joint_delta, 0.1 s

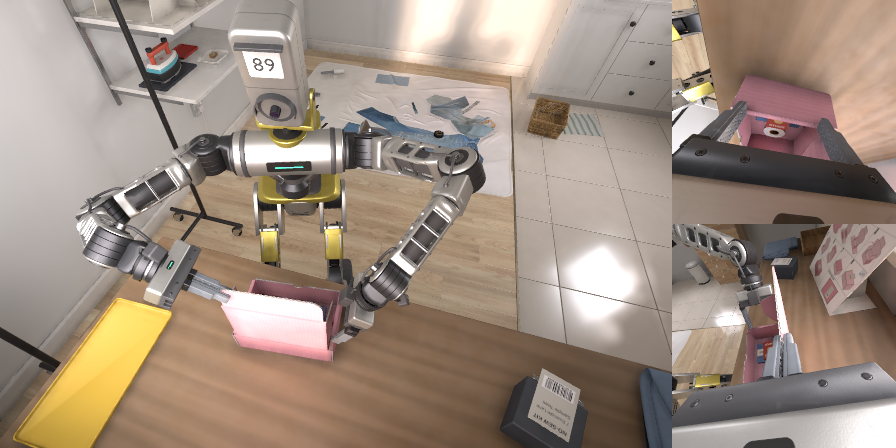R joints 84 48 -56 93 -61 68 -34, 498 -103 265, 20 84 -50, 98 -21 4, 2. L joints 118 37 -126 91 -41 61 112, 466 119 83, -9 -43 -90, 98 -20 0, 100. Torso joints 246. Base. Camera 834 91 850, -65 3 -76, 5 100 0

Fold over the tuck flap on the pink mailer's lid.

R484531508570449448458498 L491493489504484482503500 T499
